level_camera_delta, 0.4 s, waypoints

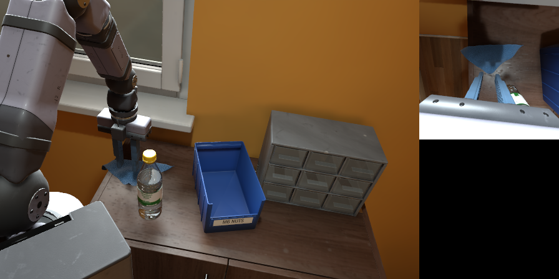R -164 657 681, 0 100 1, 97 0 -23, 35. Camera 738, 6 62 78, 99 -10 0

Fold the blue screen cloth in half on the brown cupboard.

R500514496500570501500
